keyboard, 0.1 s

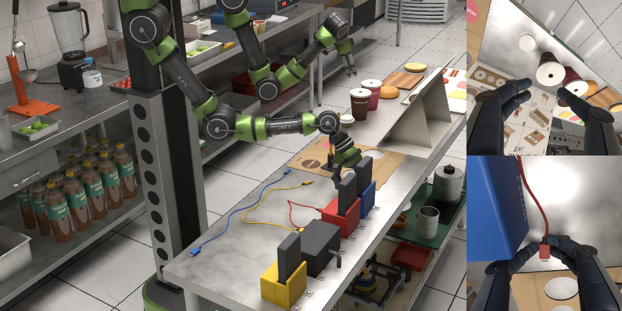R 308 948 1517, 1 100 0, -82 1 57, 13, tips 0 -17 146, 12 11 147, -12 16 147. L 418 743 2071, 31 95 5, 7 -8 99, 40, tips 0 29 145, 12 -28 146, -12 -28 147. Base. Camera 965, -3 47 88, 100 7 0

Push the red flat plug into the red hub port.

R> x2 index 0 -1 0
